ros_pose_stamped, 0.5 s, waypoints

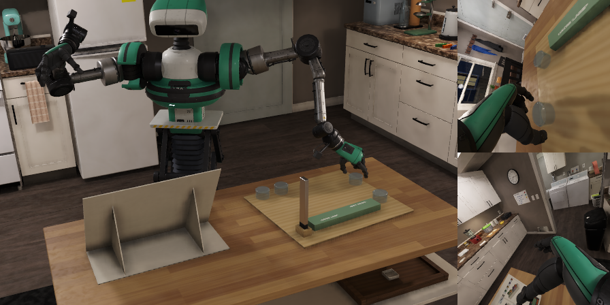R 557 -232 541, 68 51 -53, 59 -80 -2, 96, tips 15 -12 123, 21 106 124, 4 106 125, -13 107 122, -28 104 102. L 195 713 50, -38 21 -90, -45 -89 -2, 46, tips 15 -5 124, 15 -89 126, 6 -43 74, -10 -40 66, -22 -39 60. Base. Camera 2175 525 983, -91 -14 -39, -13 99 -4
right_pose: {position: {x: 0.5573, y: -0.2324, z: 0.5411}, orientation: {x: -0.832, y: -0.269, z: -0.457, w: 0.160}}
right_gripper: {position: 0.0960}
right_thumb: {thumb_x: 0.0149, thumb_y: -0.0121, thumb_z: 0.1231}
right_index: {index_x: 0.0211, index_y: 0.1057, index_z: 0.1242}
right_middle: {middle_x: 0.0040, middle_y: 0.1063, middle_z: 0.1253}
right_ring: {ring_x: -0.0125, ring_y: 0.1067, ring_z: 0.1216}
right_little: {little_x: -0.0281, little_y: 0.1044, little_z: 0.1022}
left_pose: {position: {x: 0.1948, y: 0.7131, z: 0.0502}, orientation: {x: -0.949, y: 0.226, z: 0.214, w: 0.059}}
left_gripper: {position: 0.0463}
left_thumb: {thumb_x: 0.0147, thumb_y: -0.0050, thumb_z: 0.1244}
left_index: {index_x: 0.0149, index_y: -0.0891, index_z: 0.1256}
left_middle: {middle_x: 0.0064, middle_y: -0.0435, middle_z: 0.0739}
left_ring: {ring_x: -0.0101, ring_y: -0.0402, ring_z: 0.0660}
left_little: {little_x: -0.0217, little_y: -0.0389, little_z: 0.0595}
base: {forward: 0.0000, left: 0.0000, turn_left: 0.000}

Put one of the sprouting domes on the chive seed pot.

right_pose: {position: {x: 0.5574, y: -0.2327, z: 0.5410}, orientation: {x: -0.832, y: -0.268, z: -0.458, w: 0.160}}
right_index: {index_x: 0.0211, index_y: 0.1056, index_z: 0.1243}
left_pose: {position: {x: 0.1946, y: 0.7127, z: 0.0355}, orientation: {x: -0.948, y: 0.226, z: 0.214, w: 0.060}}
left_gripper: {position: 0.0347}
left_thumb: {thumb_x: 0.0148, thumb_y: -0.0133, thumb_z: 0.1243}
left_index: {index_x: 0.0150, index_y: -0.0812, index_z: 0.1256}
left_middle: {middle_x: 0.0064, middle_y: -0.0435, middle_z: 0.0740}
left_ring: {ring_x: -0.0102, ring_y: -0.0402, ring_z: 0.0657}
left_little: {little_x: -0.0215, little_y: -0.0388, little_z: 0.0596}
base: {forward: 0.0000, left: 0.0001, turn_left: 0.000}
